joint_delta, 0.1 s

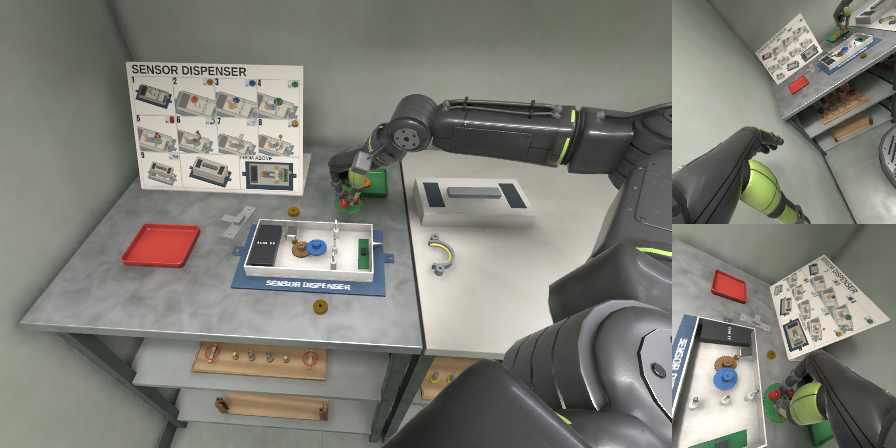R joints 103 79 -110 109 78 -47 20, 480 -359 909, 1 1 -100, 97 25 1, 0, tips 15 38 125, 16 56 126, 6 44 67, -10 41 60, -21 41 54. L joints -18 69 70 122 107 -107 -7, 267 414 1075, 0 0 -100, -85 53 0, 96, tips 15 12 123, 21 -106 124, 4 -106 125, -13 -107 122, -28 -104 102. Torso joints 369. Base. Head -36 45. Camera 86 -48 1340, 57 -41 -71, -59 -81 0

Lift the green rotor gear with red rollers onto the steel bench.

R508480468424503524512500t500506499i501494499m500500500r499500500l501499500 B500500500 E501500
